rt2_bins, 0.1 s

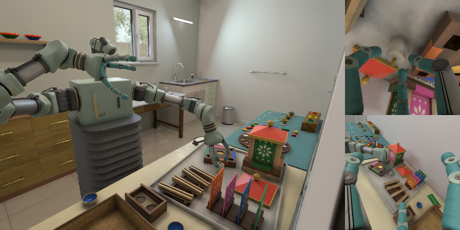R 403 -33 465, 53 80 -28, 77 -60 -23, 142, tips 0 -82 147, 71 41 147, -71 41 147. L 587 324 62, 39 11 -91, -89 28 -35, 46, tips 0 21 147, 44 -25 146, -18 -11 147. Base. Camera 1003 -358 521, -71 63 -30, 66 75 1

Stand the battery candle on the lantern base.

0 128 128 128 128 128 128 0 128 128 128 128 128 128 128 128 128 128 128 125 128 128 128 173 128 128 128 128 128 128 128 128 128 128 128 128
